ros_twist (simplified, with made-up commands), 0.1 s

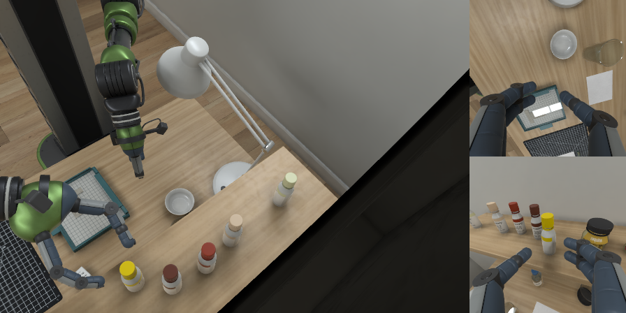R 812 -224 455, 88 30 -36, 33 -94 3, 50, tips 0 -34 145, 12 33 147, -12 33 147. L 553 -47 186, 8 -1 -100, 92 -39 8, 36, tips 0 27 145, 12 -26 147, -12 -26 146. Camera 1001 -226 983, -34 41 -84, 65 75 11

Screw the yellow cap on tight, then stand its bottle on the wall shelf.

right_twist: {linear: {x: -0.104, y: -0.038, z: 0.028}, angular: {x: 0.00, y: 0.00, z: 0.00}}
right_gripper: {position: 0.050}
right_thumb: {thumb_x: 0.000, thumb_y: 0.000, thumb_z: 0.000}
right_index: {index_x: 0.000, index_y: 0.000, index_z: 0.000}
right_middle: {middle_x: 0.000, middle_y: 0.000, middle_z: 0.000}
left_twist: {linear: {x: 0.000, y: 0.000, z: 0.000}, angular: {x: 0.00, y: 0.00, z: 0.00}}
left_gripper: {position: 0.037}
left_thumb: {thumb_x: 0.000, thumb_y: 0.000, thumb_z: 0.000}
left_index: {index_x: 0.000, index_y: 0.000, index_z: 0.000}
left_middle: {middle_x: 0.000, middle_y: 0.000, middle_z: 0.000}
